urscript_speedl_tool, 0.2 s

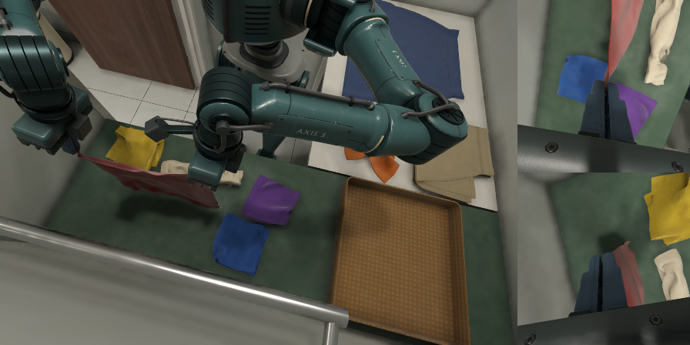R -352 435 215, -37 93 -9, 23 18 96, 2. L -77 437 153, -23 97 -12, 23 17 96, 2. Base. Camera 1530, 4 93 36, 100 -5 0

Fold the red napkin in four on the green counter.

speedl(in_tool([0.000, 0.000, 0.000, 0.00, 0.00, 0.00]), a=5) # right
rq_move(255) # right
speedl(in_tool([0.000, 0.000, 0.000, 0.00, 0.00, 0.00]), a=5) # left
rq_move(254) # left
set_base([0.000, 0.000, 0.00])
